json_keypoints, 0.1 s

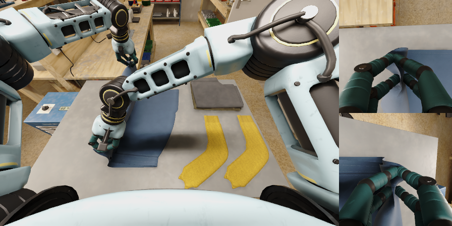R 260 222 285, -27 48 -84, -1 87 50, 0, tips 19 -2 132, 19 7 133, -19 4 131, -19 -12 130. L 654 203 350, 34 14 -93, 1 -99 -15, 0, tips 19 2 131, 19 -7 133, -19 2 128, -19 19 130. Base. Head 0 55. Camera 127 1 662, 57 0 -82, 0 -100 0
{"right": {"points": [292.2, 164.9, 385.0, 260.1, 213.7, 279.7, 260.0, 231.1, 289.7], "thumb": [18.6, -2.0, 131.5], "index": [18.6, 7.0, 133.4], "middle": [-18.6, 4.3, 131.2], "ring": [-18.6, -12.3, 130.0]}, "left": {"points": [612.7, 185.9, 461.8, 653.6, 192.8, 348.7, 653.5, 212.6, 351.7], "thumb": [18.6, 1.7, 131.4], "index": [18.6, -7.1, 133.0], "middle": [-18.6, 2.2, 128.1], "ring": [-18.6, 18.7, 129.6]}, "base": [0.0, 0.0, 0.000], "head": [-0.001, 0.959]}

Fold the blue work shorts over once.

{"right": {"points": [287.4, 172.2, 374.0, 255.2, 229.0, 272.8, 255.1, 245.5, 284.1], "thumb": [18.6, 26.7, 110.7], "index": [18.6, -38.0, 95.4], "middle": [-18.6, -33.7, 99.2], "ring": [-18.6, 25.6, 104.0]}, "left": {"points": [611.2, 194.4, 457.6, 652.0, 203.2, 344.7, 651.9, 222.9, 347.9], "thumb": [18.6, -26.8, 110.5], "index": [18.6, 36.7, 96.2], "middle": [-18.6, 33.3, 101.0], "ring": [-18.6, -18.1, 107.1]}, "base": [0.0, 0.2, 0.000]}
